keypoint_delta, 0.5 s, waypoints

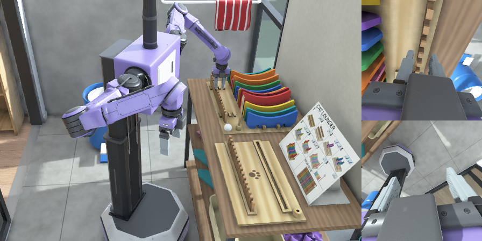R -5 825 1008, 0 100 0, -37 0 -93, 94. L 267 1129 1913, 0 100 -1, -99 0 -12, 32. Base. Camera 1244, 2 59 81, 100 -4 0

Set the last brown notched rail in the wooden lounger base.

R500500500 L500572499500501502500501502
